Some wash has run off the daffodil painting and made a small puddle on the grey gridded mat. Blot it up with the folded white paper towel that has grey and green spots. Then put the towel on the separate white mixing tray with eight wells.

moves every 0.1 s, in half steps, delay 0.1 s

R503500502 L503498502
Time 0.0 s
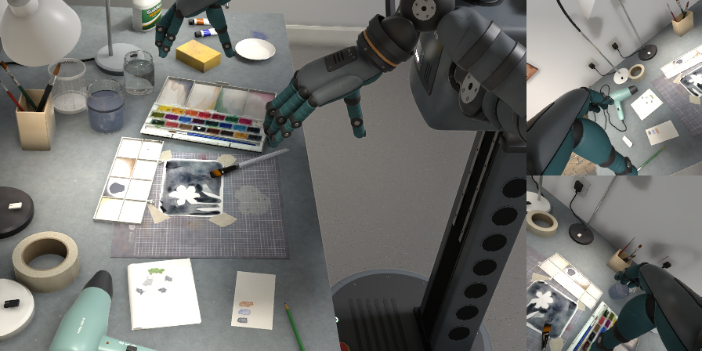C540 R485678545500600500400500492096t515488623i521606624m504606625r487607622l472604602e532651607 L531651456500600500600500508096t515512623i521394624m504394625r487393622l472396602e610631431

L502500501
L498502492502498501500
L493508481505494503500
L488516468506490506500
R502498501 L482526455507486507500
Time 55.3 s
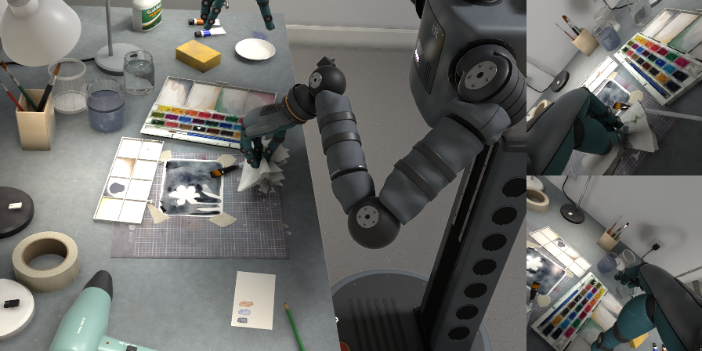C540 R503678571500600500400500492096t515488623i521606624m504606625r487607622l472604602e548653633 L517723531500600500596500474000t515463625i522450626m504452626r488453622l472451610e560700464

L506504499500518500500
L507506500500522500500
L509506501500526500500
L510506499500528500500
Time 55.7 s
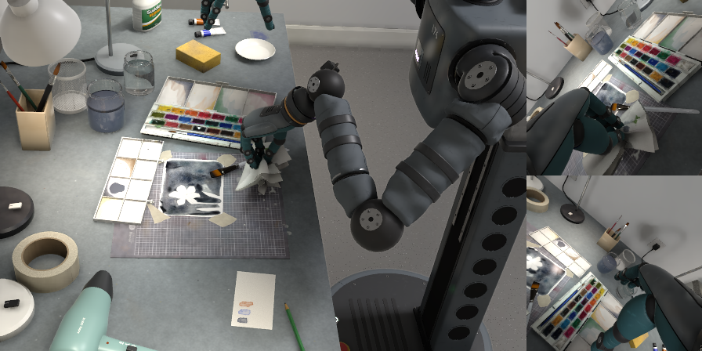C540 R503678571500600500400500492096t515488623i521606624m504606625r487607622l472604602e548653633 L518724531500600500593500464000t515463625i522450626m504452626r488453622l472451610e561700462

L508508498502530501500
L509510501502534501500
L510510499500534500500t506456474
L510510499500536500500
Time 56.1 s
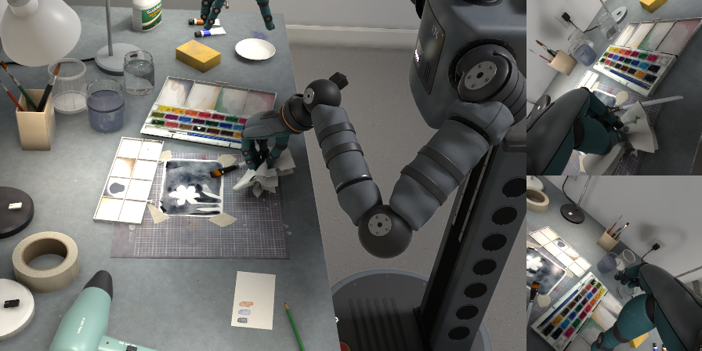C540 R503678571500600500400500492096t515488623i521606624m504606625r487607622l472604602e548653633 L520726531500600501582501443000t515463625i522450626m504452626r488453622l472451610e564698457

L510512499500536500500
L509512501500536500500
L509512501500536500500
L507512500500534500500
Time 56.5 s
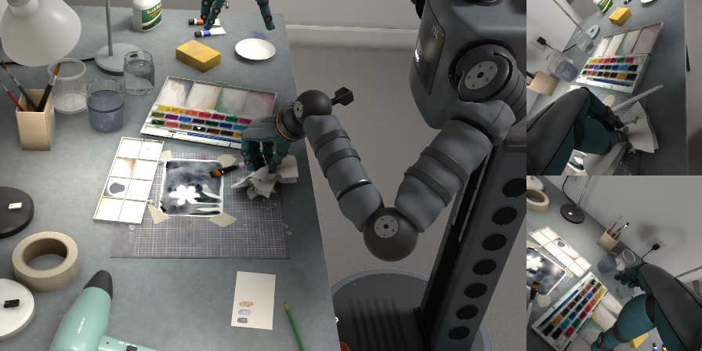C540 R503678571500600500400500492096t515488623i521606624m504606625r487607622l472604602e548653633 L521729531500600500564500423000t515463625i522450626m504452626r488453622l472451610e565696453

L506510499500534500500
L506510499500532500500
L504510501500530500500
L503508499500528500500
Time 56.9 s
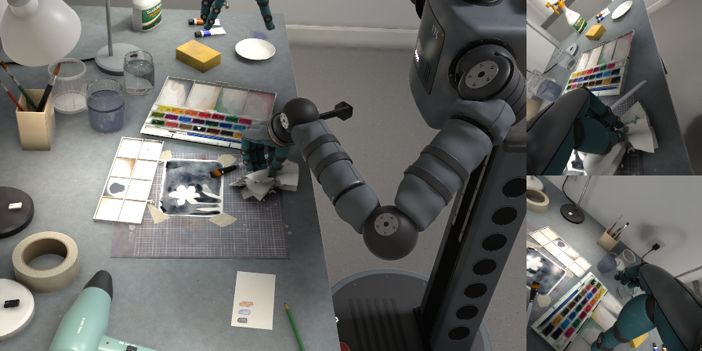C540 R503678571500600500400500492096t515488623i521606624m504606625r487607622l472604602e548653633 L522732531500600500542500409000t515463625i522450626m504452626r488453622l472451610e564694452

L502506501500526500500
L502506501500520500500
L503506499500514500500
hold
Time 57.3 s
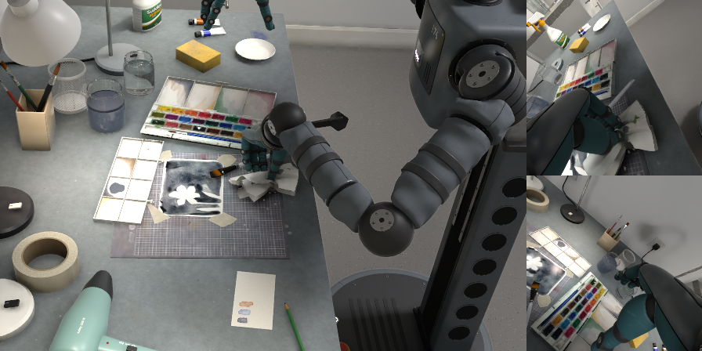C540 R503678571500600500400500492096t515488623i521606624m504606625r487607622l472604602e548653633 L522733531501600500524500403000t515463625i522450626m504452626r488453622l472451610e562693453

L503502499
L503502499
hold
L501502498
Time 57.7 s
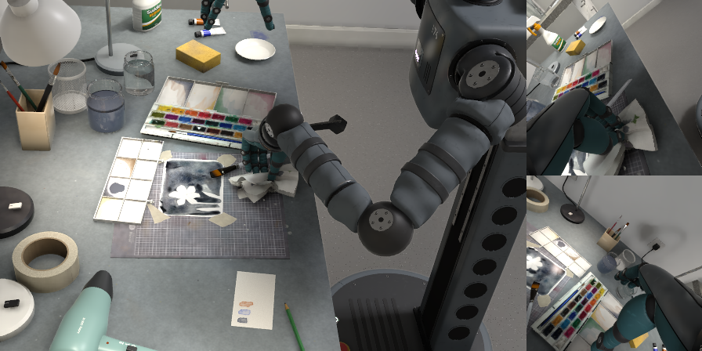C540 R503678571500600500400500492096t515488623i521606624m504606625r487607622l472604602e548653633 L523734531501600500521500402000t515463625i522450626m504452626r488453622l472451610e562693453

L501502498
L501502498
L503502499
L503502499
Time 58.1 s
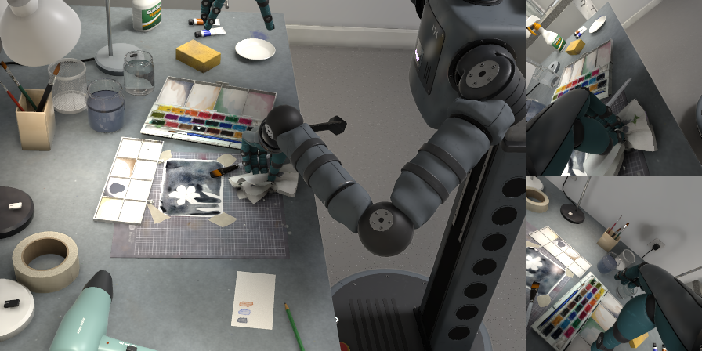C540 R503678571500600500400500492096t515488623i521606624m504606625r487607622l472604602e548653633 L523735531501600500521500402000t515463625i522450626m504452626r488453622l472451610e563693453

L502502501
hold
L503502499
hold
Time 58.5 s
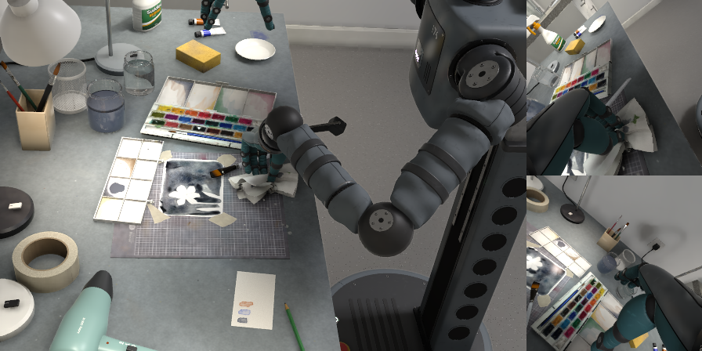C540 R503678571500600500400500492096t515488623i521606624m504606625r487607622l472604602e548653633 L523735531501600500521500402000t515463625i522450626m504452626r488453622l472451610e563693454

hold
L501500498
L501502498
hold
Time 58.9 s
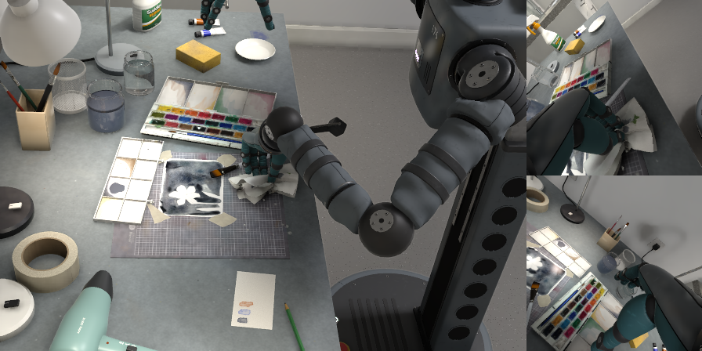C540 R503678571500600500400500492096t515488623i521606624m504606625r487607622l472604602e548653633 L523735531501600500521500402000t515463625i522450626m504452626r488453622l472451610e563694453

hold
L502500501
hold
L503502499
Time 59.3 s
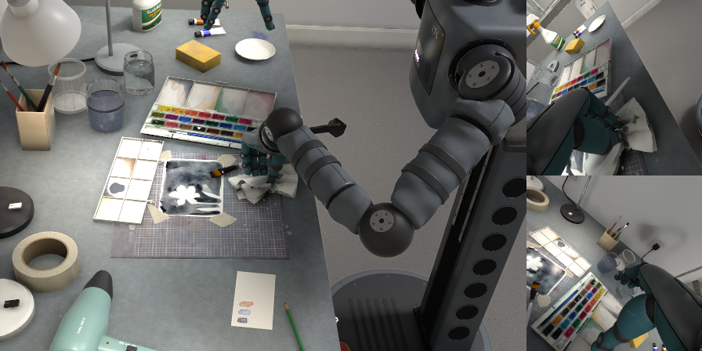C540 R503678571500600500400500492096t515488623i521606624m504606625r487607622l472604602e548653633 L523736531501600500522500402000t515463625i522450626m504452626r488453622l472451610e563694454

hold
hold
hold
hold
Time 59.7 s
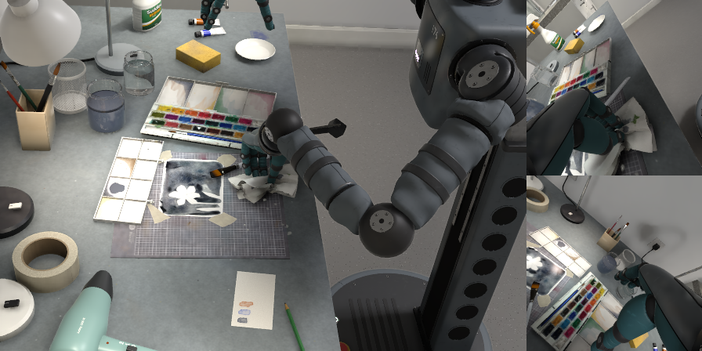C540 R503678571500600500400500492096t515488623i521606624m504606625r487607622l472604602e548653633 L523736531501600500521500402000t515463625i522450626m504452626r488453622l472451610e563694454

hold
L500502500
hold
L503500499
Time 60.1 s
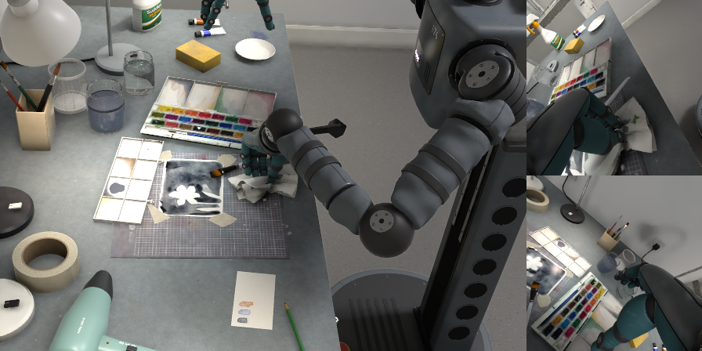C540 R503678571500600500400500492096t515488623i521606624m504606625r487607622l472604602e548653633 L522736531501600500522500402000t515463625i522450626m504452626r488453622l472451610e563694454

hold
L503500499
hold
hold
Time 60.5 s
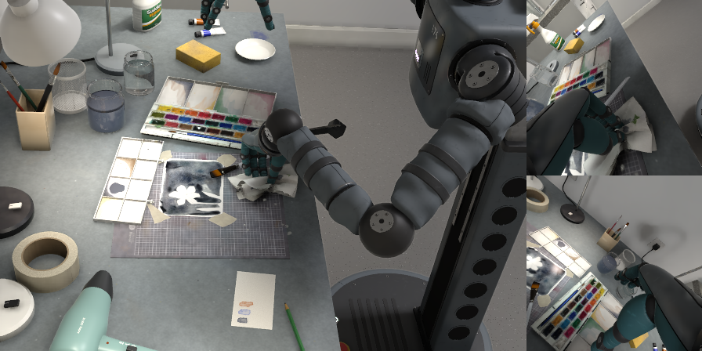C540 R503678571500600500400500492096t515488623i521606624m504606625r487607622l472604602e548653633 L523736531501600500522500402000t515463625i522450626m504452626r488453622l472451610e563694454

hold
hold
hold
hold
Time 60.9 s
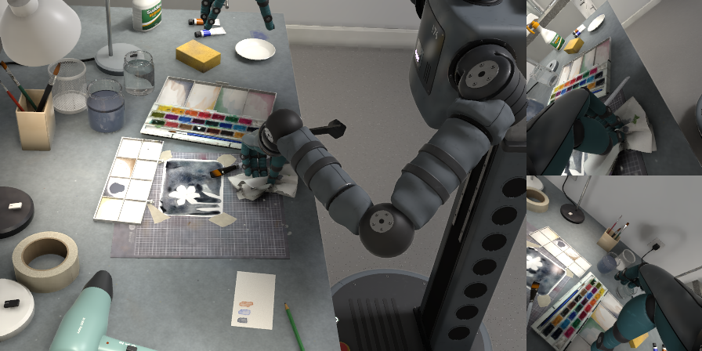C540 R503678571500600500400500492096t515488623i521606624m504606625r487607622l472604602e548653633 L523736531501600500522500402000t515463625i522450626m504452626r488453622l472451610e563694454

hold
L503502499
hold
hold
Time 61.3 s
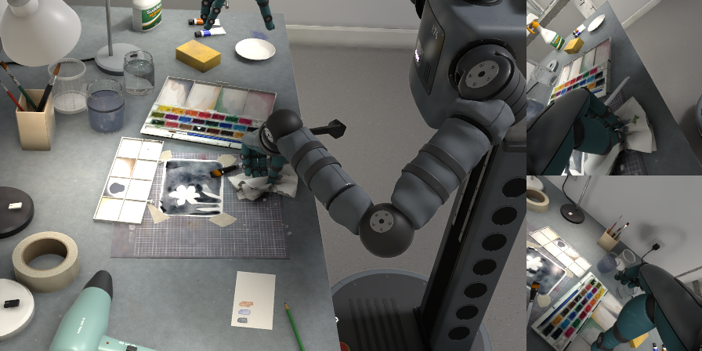C540 R503678571500600500400500492096t515488623i521606624m504606625r487607622l472604602e548653633 L523737531501600500521500402000t515463625i522450626m504452626r488453622l472451610e563694454

hold
hold
L500500500
hold
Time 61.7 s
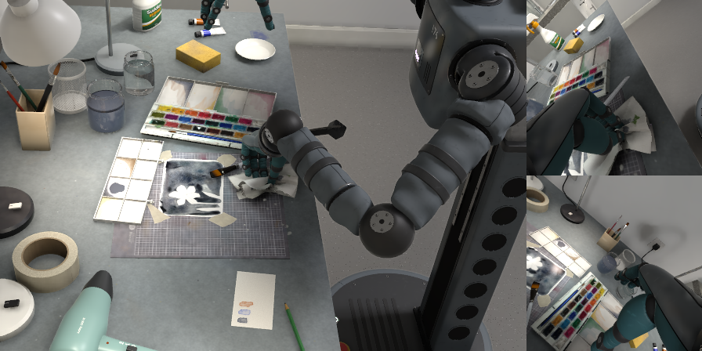C540 R503678571500600500400500492096t515488623i521606624m504606625r487607622l472604602e548653633 L523737531501600500521500402000t515463625i522450626m504452626r488453622l472451610e563694454

hold
L503500499
hold
hold
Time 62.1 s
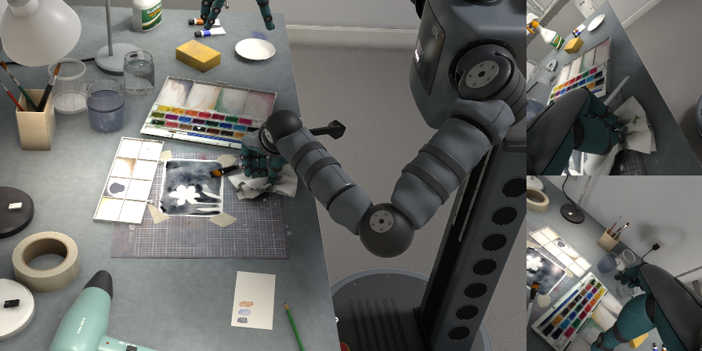C540 R503678571500600500400500492096t515488623i521606624m504606625r487607622l472604602e548653633 L523737531501600500521500402000t515463625i522450626m504452625r488453622l472451610e563694454

L501502498
hold
hold
hold
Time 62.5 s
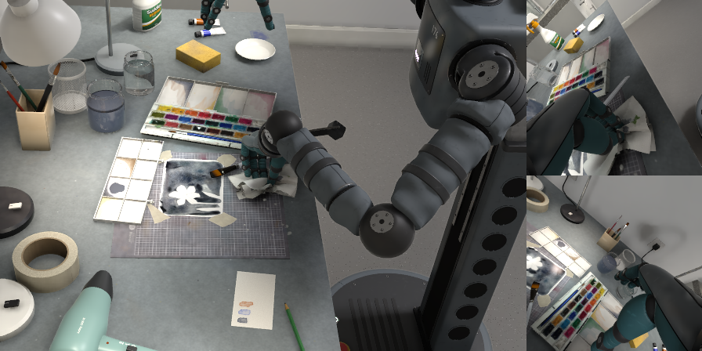C540 R503678571500600500400500492096t515488623i521606624m504606625r487607622l472604602e548653633 L523737531501600500521500402000t515463625i522450626m504452625r488453622l472451610e563694454

hold
L504500498
L505500496
L503500495
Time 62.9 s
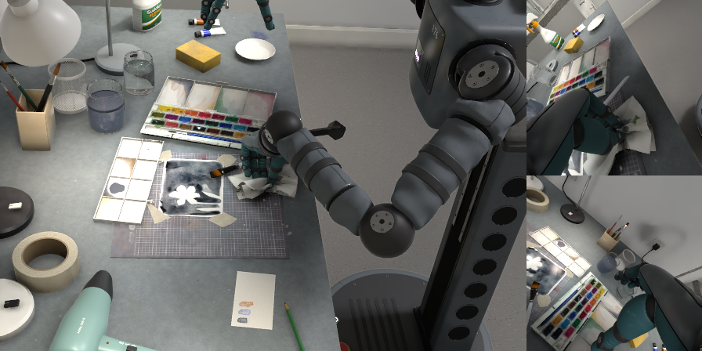C540 R503678571500600500400500492096t515488623i521606624m504606625r487607622l472604602e548653633 L523737531501600500521500402000t515463625i522450626m504452625r488453622l472451610e563694454

L503500495
L503500495
L505500496
L505500496
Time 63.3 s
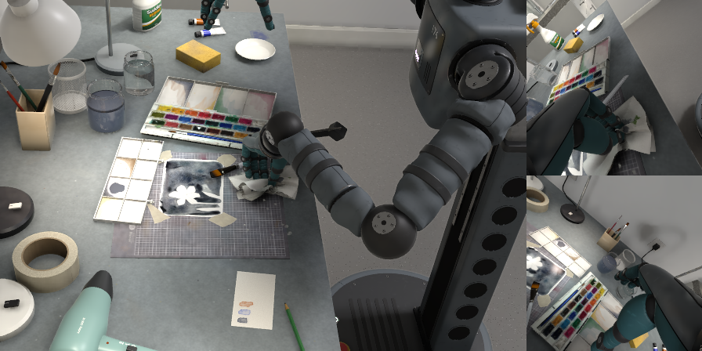C540 R503678571500600500400500492096t515488623i521606624m504606625r487607622l472604602e548653633 L523737530501600500521500402000t515463625i522450626m504452625r488453622l472451610e564694453

L503500495
L503500495
hold
L504500498
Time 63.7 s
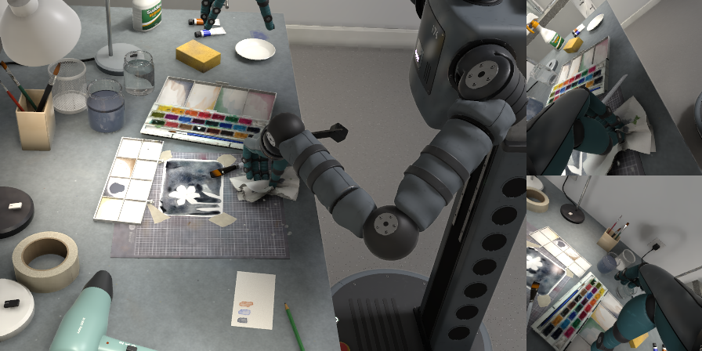C540 R503678571500600500400500492096t515488623i521606624m504606625r487607622l472604602e548653633 L523737529501600500521500402000t515463625i522450626m504452625r488453622l472451610e564694452

L503500495
L503500495
L503500495
L503500495
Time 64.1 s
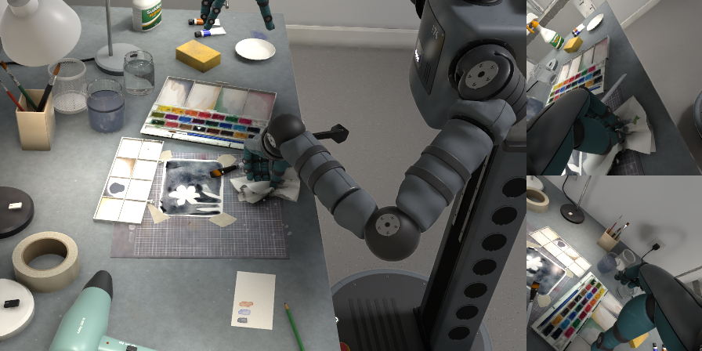C540 R503678571500600500400500492096t515488623i521606624m504606625r487607622l472604602e548653633 L524737529500600500521500402000t515463625i522450626m504452625r488453622l472451610e565694451

L503500495
L505500496
L505500496
hold
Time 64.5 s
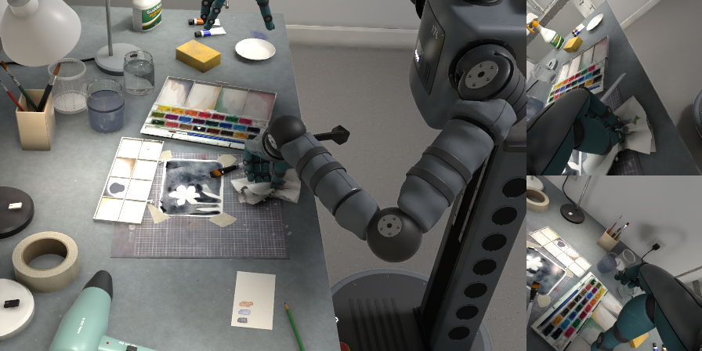C540 R503678571500600500400500492096t515488623i521606624m504606625r487607622l472604602e548653633 L524737528500600500521500402000t515463625i522450626m504452625r488453622l472451610e565693451

L502500497
L503500495
L503500495
L503500495
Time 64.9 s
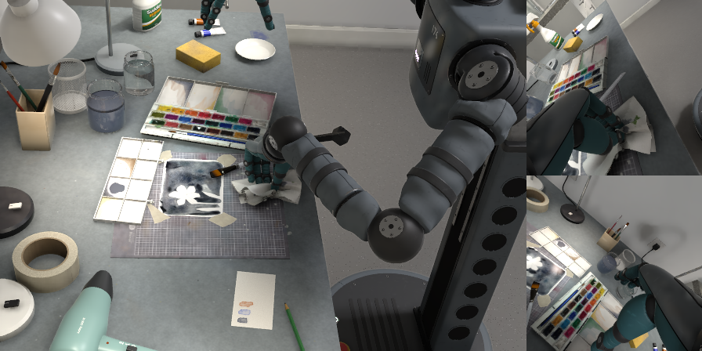C540 R503678571500600500400500492096t515488623i521606624m504606625r487607622l472604602e548653633 L524737527501600500521500402000t515463625i522450626m504452625r488453622l472451610e566693450

hold
L502500497
L503500495
L503500495
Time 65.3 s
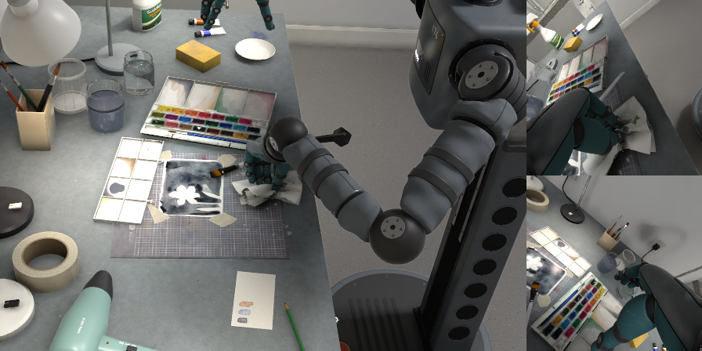C540 R503678571500600500400500492096t515488623i521606624m504606625r487607622l472604602e548653633 L525737526501600500521500402000t515463625i522450626m504452625r488453622l472451610e566693450

L503500495
hold
L501500496
L502500494
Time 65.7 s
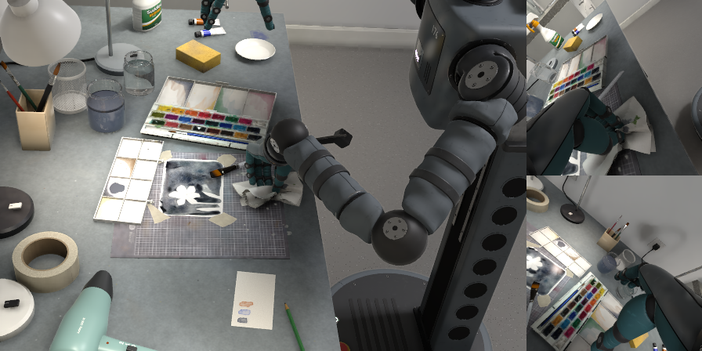C540 R503678571500600500400500492096t515488623i521606624m504606625r487607622l472604602e548653633 L525737526501600500522500402000t515463625i522450626m504452625r488453622l472451610e567693449

hold
L502500497
L503500495
L503500495
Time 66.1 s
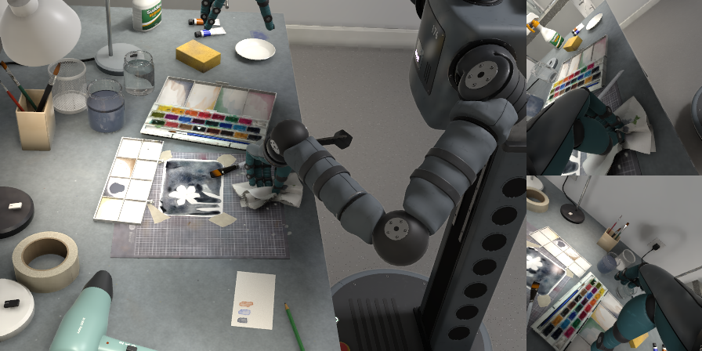C540 R503678571500600500400500492096t515488623i521606624m504606625r487607622l472604602e548653633 L525737525501600500521500402000t515463625i522450626m504452625r488453622l472451610e567693449

L503500495
hold
L502500497
L502500494
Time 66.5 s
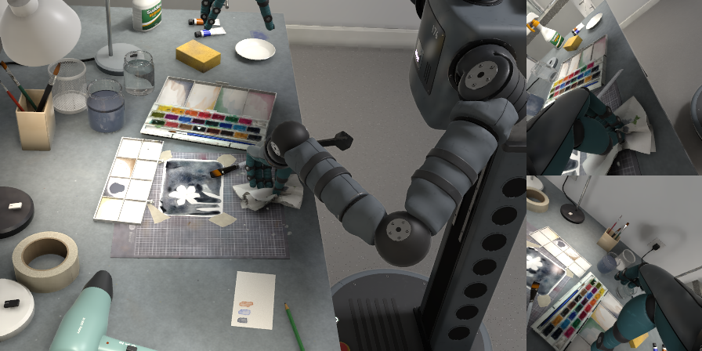C540 R503678571500600500400500492096t515488623i521606624m504606625r487607622l472604602e548653633 L525737524501600500522500402000t515463625i522450626m504452625r488453622l472451610e568692448

hold
L502500497
L502500497
L503500495
